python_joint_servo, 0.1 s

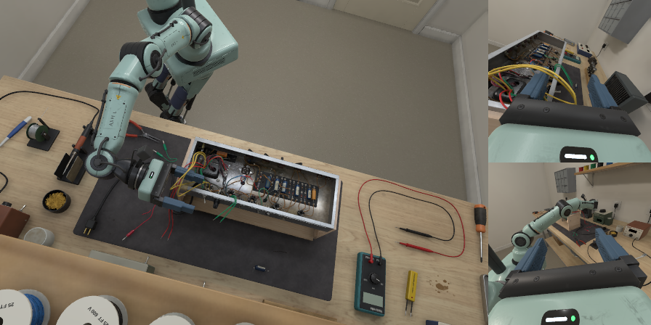R joints 43 13 45 94 54 92 66, 319 -81 333, -20 98 -7, 97 20 9, 94. L joints 21 45 -41 45 -63 83 -67, 234 727 215, -70 70 -13, 68 71 18, 75. Torso joints 298. Camera 316 930 906, -31 -28 -91, -85 52 13
right.servo_j([0.743, 0.227, 0.783, 1.646, 0.947, 1.598, 1.152])
right.gripper.move(0.094)
left.servo_j([0.375, 0.793, -0.714, 0.788, -1.103, 1.450, -1.163])
left.gripper.move(0.075)
torso.move(0.298)

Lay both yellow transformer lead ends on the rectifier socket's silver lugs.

left.servo_j([0.323, 0.823, -0.711, 0.756, -1.098, 1.522, -1.165])
